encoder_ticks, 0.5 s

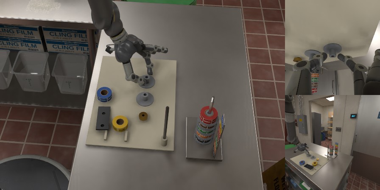R joints -2 62 12 105 90 -43 -103, 645 -9 46, 37 -41 -84, 80 60 6, 32, tips 0 -29 176, 30 125 157, 0 26 178, -30 125 157. Torso joints 987. Base. Camera 233 -884 1137, 26 57 -78, 91 -41 1
2026,2749,2182,3238,3076,1554,880,32,0,-29,176,30,125,157,0,26,178,-30,125,157,987,0,0,2048

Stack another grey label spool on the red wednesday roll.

2025,2758,2180,3232,3068,1556,887,5,0,-20,176,30,125,157,0,18,178,-30,125,157,987,0,0,2048
